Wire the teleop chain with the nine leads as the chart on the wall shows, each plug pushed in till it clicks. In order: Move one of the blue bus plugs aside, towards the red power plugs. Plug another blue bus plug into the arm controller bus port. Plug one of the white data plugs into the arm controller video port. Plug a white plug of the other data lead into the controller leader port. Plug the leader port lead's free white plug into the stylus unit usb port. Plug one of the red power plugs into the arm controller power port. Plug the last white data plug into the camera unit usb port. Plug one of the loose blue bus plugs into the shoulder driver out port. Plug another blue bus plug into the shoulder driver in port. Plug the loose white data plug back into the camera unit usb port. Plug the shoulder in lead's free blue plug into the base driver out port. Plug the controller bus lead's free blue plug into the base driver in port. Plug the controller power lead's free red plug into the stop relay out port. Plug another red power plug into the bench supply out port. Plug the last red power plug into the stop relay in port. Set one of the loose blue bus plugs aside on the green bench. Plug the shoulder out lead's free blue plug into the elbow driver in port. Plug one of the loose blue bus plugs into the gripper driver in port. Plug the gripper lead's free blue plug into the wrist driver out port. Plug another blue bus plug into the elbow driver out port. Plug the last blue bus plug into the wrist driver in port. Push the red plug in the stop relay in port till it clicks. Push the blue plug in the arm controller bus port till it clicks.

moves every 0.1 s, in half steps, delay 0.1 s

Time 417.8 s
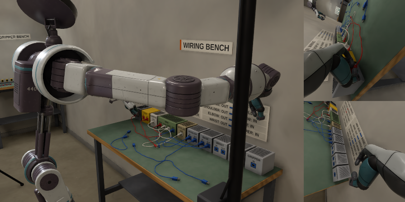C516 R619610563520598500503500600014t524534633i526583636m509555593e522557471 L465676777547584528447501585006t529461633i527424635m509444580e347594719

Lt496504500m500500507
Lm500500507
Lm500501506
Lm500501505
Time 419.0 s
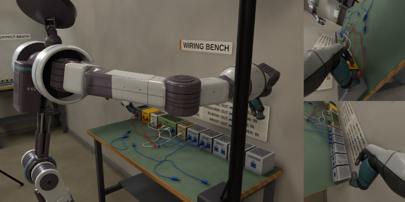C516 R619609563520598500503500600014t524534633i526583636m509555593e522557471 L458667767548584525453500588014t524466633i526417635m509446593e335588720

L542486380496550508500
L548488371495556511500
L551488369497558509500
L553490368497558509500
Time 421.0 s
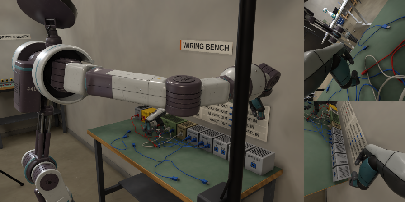C516 R619610563520598500503500600014t524534633i526583636m509555593e522557471 L500667651510596473592502540014t524466633i526417635m509446593e416594698

hold
L500504500
L503522498
L505540497500498500500
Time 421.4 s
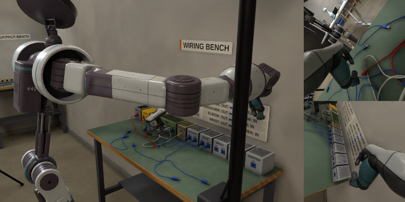C516 R619610563520598500503500600014t524534633i526583636m509555593e522557471 L500667651510596473592501540014t524466633i526417635m509446593e416594698

L503552498
L503550501500496500500
L502544499
L501536497
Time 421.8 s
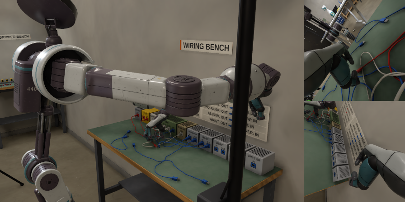C516 R619610563520598500503500600014t524534633i526583636m509555593e522557471 L500677650511596472591502542014t524466633i526417635m509446593e417598695

L500520500
hold
hold
hold
L500502500t500498500i500502500
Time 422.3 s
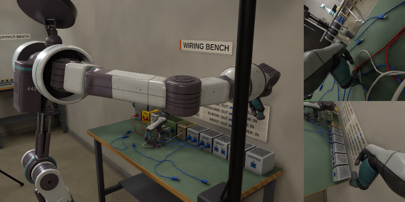C516 R619610563520598500503500600014t524534633i526583636m509555593e522557471 L500681650511596473591502542014t524466633i526417635m509446593e417600693

L499508498t500499500
L499516498t500497499i500503499m500500498
L496516498500502500500t500498500i500502500m499500500
L493512497500506500500t500499499i500502499m499500500
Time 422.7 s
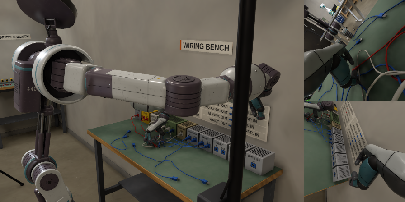C516 R619610563520598500503500600014t524534633i526583636m509555593e522557471 L500683650511596473591502542011t525464633i526420635m509446592e417601693

L491508497500512500500t500501500i500500501m500500501
L487508495501516502500i500501500
L486506493501518502500t500498500i501503499m501500499
L487506495500516500500t500499501i500500499m500500501
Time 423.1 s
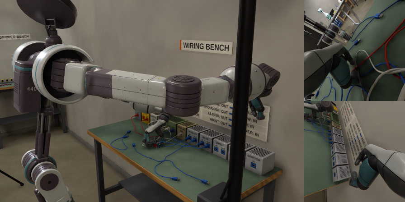C516 R619610563520598500503500600014t524534633i526583636m509555593e522557471 L498685649508596472594502533011t524464633i526421635m508446593e418601692

L492506496500512500500i500499500
L493510497500508500500m500500501
hold
L497504499
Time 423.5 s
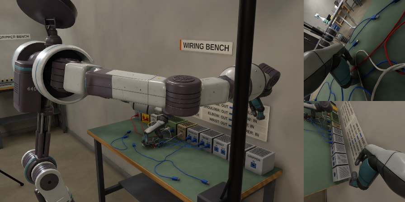C516 R619610563520598500503500600014t524534633i526583636m509555593e522557471 L496685648506596471597502526009t524463633i526421634m509446593e418601692

Li499498501
hold
Li499498502
L499502498
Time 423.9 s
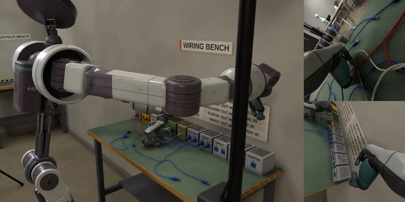C516 R619610563520598500503500600014t524534633i526583636m509555593e522557471 L496685648506596471597502526009t524463633i526421634m509446593e418601692

hold
hold
Lt499500500i499497502
L500504500t500498500i500500501
